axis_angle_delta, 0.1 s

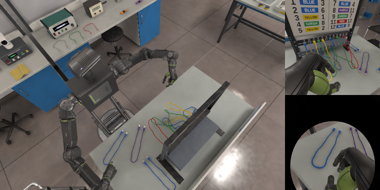R 447 -298 47, -34 -11 -94, -32 95 0, 14, tips 17 27 107, 17 67 108, 6 43 74, -10 40 66, -22 39 59. L 332 422 284, -11 -63 -77, -99 17 1, 14, tips 15 -26 124, 15 -67 126, 7 -44 74, -10 -40 66, -21 -39 60. Base. Camera 752 -131 1322, -40 30 -87, 68 73 -6

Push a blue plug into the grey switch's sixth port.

right position: -1.0 -0.1 -0.5; rotation: -0.12 0.49 -0.86 0.1; gripper: 0.8; thumb: 0.0 0.4 -0.1; index: 0.0 -0.4 -0.1; middle: 0.0 0.0 0.0; little: 0.0 0.0 0.0
left position: 0.0 0.0 0.0; rotation: 0.71 -0.71 0.00 0.1; gripper: 1.4; thumb: 0.0 0.0 0.0; index: 0.0 0.0 0.0; middle: 0.0 0.0 0.0; ring: 0.0 0.0 0.0; little: 0.0 0.0 0.0
base: 0.0 0.0 0.0
